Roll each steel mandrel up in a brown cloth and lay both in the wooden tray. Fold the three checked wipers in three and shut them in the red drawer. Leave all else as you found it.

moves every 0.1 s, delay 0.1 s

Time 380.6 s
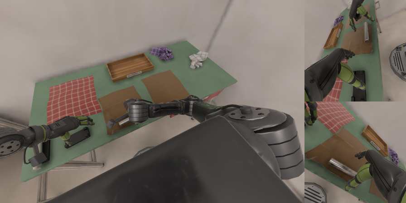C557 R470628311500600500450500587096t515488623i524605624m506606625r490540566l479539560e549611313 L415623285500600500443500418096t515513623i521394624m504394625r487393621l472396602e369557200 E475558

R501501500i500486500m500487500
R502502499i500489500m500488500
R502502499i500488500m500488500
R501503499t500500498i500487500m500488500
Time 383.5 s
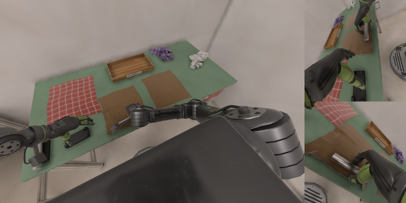C557 R470640311500600500450500587042t515518624i524575625m506575625r490540566l479539560e554613309 L415623285500600500443500418096t515513623i521394624m504394625r487393621l472396602e369557200 E475558

R501500499
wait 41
Rt500505500i500495500m500495500
R501500500
Rt500505500i500495500m500495500
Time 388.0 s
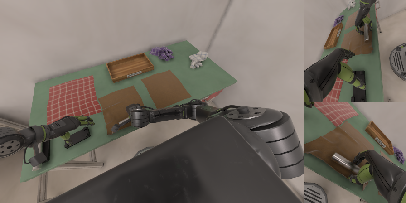C557 R470641311500600500450500587042t515519624i524575625m506575625r490540566l479539560e554613309 L415623285500600500443500418096t515513623i521394624m504394625r487393621l472396602e369557200 E475558

Rt500504500i500495500m500495500
Rt500504500i500495500m500495500
Rt500504500i500495500m500495500
Rt500504500i500500499m500501500
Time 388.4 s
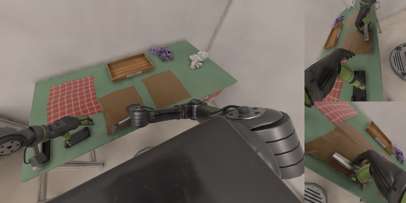C557 R470641311500600500450500587027t515525624i524567626m506568625r490540566l479539560e554613309 L415623285500600500443500418096t515513623i521394624m504394625r487393621l472396602e369557200 E475558

Rt500503499i500498499m500499499
Rt501514496i499492498m500493497r500500498l500500498
Rt502524492i498486497m500487496r500500497
Rt503529489i498484495m499485494r500500497l501500497
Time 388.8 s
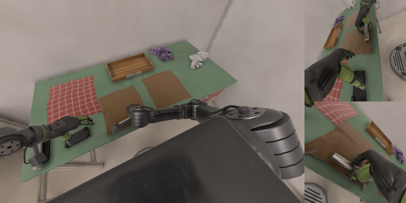C557 R470641311500600500450500587023t515528624i524566625m506566625r490541566l479539559e554613309 L415623285500600500443500418096t515513623i521394624m504394625r487393621l472396602e369557200 E475558

Ri498485495r500500497
Rr500500497l501501497
Ri498485495r500500497
Rt503529489m500486494r500500497l500500498
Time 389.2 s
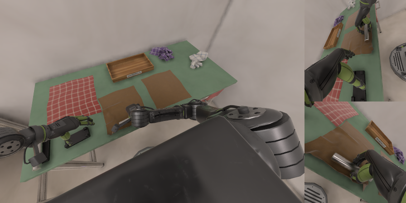C557 R470641311500600500450500587021t515529624i524564625m506565625r490540562l479539556e554613309 L415623285500600500443500418096t515513623i521394624m504394625r487393621l472396602e369557200 E475558

Ri498484495m500485494r500500497l500500498
hold
hold
Rr499501498l500501498
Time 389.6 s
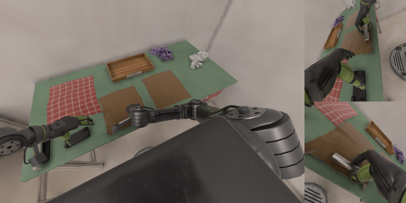C557 R470641311500600500450500587021t515529624i524564625m507565625r491540558l479540553e554613309 L415623285500600500443500418096t515513623i521394624m504394625r487393621l472396602e369557200 E475558

hold
hold
Rr500502499l500501499
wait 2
R501498500
R501496500
R501494500
R501493499
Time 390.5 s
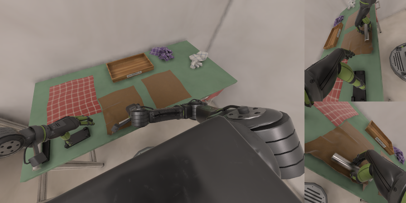C557 R470641311500600500450500587021t515529624i524564625m507565625r490543556l478542550e554613309 L415623285500600500443500418096t515513623i521394624m504394625r487393621l472396602e369557200 E475558

R501491500
R501491500
R501491500
R501490499
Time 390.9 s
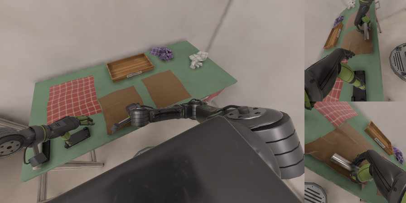C557 R470639311500600500450500587021t515528624i524564625m507565625r490543556l478542550e554613309 L415623285500600500443500418096t515513623i521394624m504394625r487393621l472396602e369557199 E475558

hold
hold
hold
R498496502
